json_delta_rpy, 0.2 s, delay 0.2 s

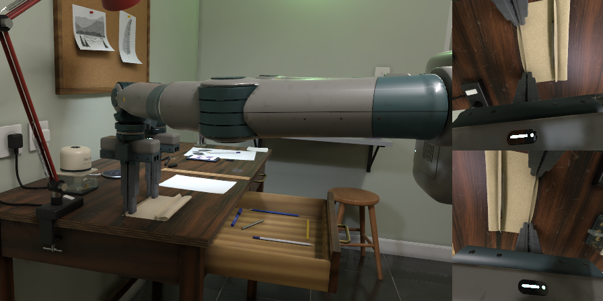R 774 -44 763, 1 0 -100, 100 0 1, 2. L 774 88 763, 0 0 -100, -100 0 0, 2. Base. Camera 363 920 1072, 21 -96 -18, -97 -22 5

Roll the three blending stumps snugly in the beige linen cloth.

{"right": {"position": {"x": -0.4, "y": 0.0, "z": 0.0}}}
